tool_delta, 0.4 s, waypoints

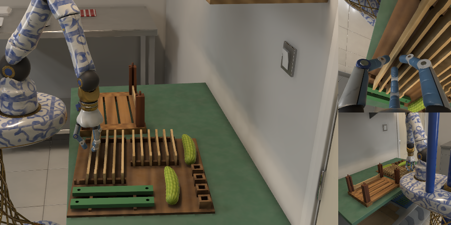R -258 878 1545, -1 100 0, 100 1 8, 25, tips 0 -21 147, 18 10 147, -18 10 146. Base. Camera 956, 1 43 90, 100 -2 0

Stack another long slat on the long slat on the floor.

R500497530499500500501t500500499i500500499m499500500 B500500500
